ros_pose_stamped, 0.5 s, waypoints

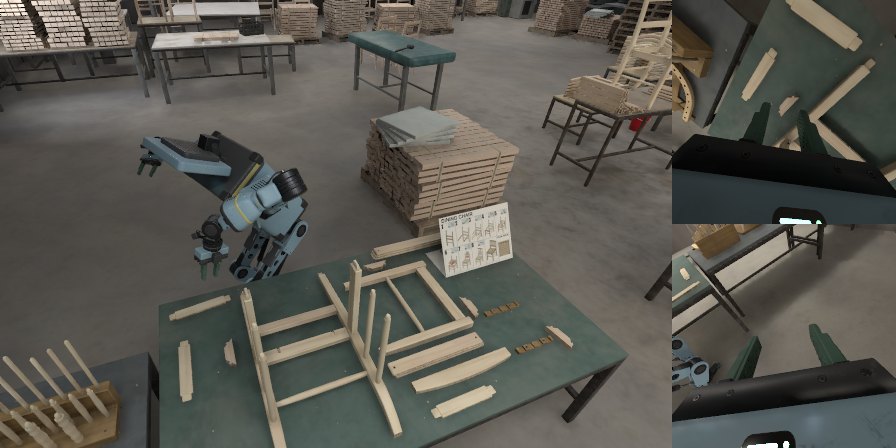R 221 -752 819, 75 44 -49, 51 -86 0, 68. L 428 334 910, 29 0 -96, -96 0 -29, 38. Base. Camera 818 1354 1917, -58 -55 -61, -70 72 1
right_pose: {position: {x: 0.2215, y: -0.7521, z: 0.8186}, orientation: {x: -0.834, y: -0.226, z: -0.485, w: 0.133}}
right_gripper: {position: 0.0677}
left_pose: {position: {x: 0.4281, y: 0.3341, z: 0.9101}, orientation: {x: -0.698, y: 0.701, z: -0.104, w: 0.105}}
left_gripper: {position: 0.0379}
base: {forward: 0.0000, left: 0.0000, turn_left: 0.000}

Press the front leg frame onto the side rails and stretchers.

right_pose: {position: {x: 0.2205, y: -0.7521, z: 0.8190}, orientation: {x: -0.834, y: -0.226, z: -0.485, w: 0.133}}
left_pose: {position: {x: 0.4266, y: 0.3345, z: 0.9106}, orientation: {x: -0.698, y: 0.701, z: -0.104, w: 0.106}}
base: {forward: -0.1455, left: 0.0258, turn_left: -0.101}
